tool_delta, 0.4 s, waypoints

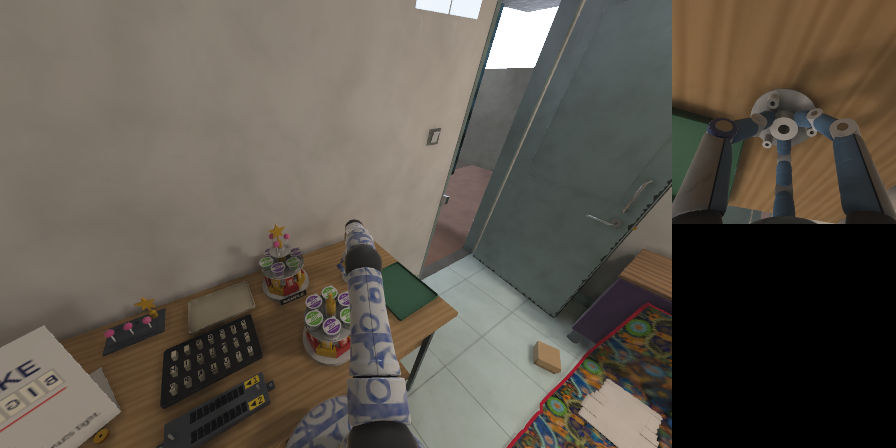R 71 748 725, 0 100 0, -36 0 93, 25, tips 0 -20 146, 18 11 146, -18 10 146. Base. Camera 769, 0 55 84, 100 0 0

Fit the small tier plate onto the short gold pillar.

R533460387500500492485t500512495i486492492m514491492 B500500500
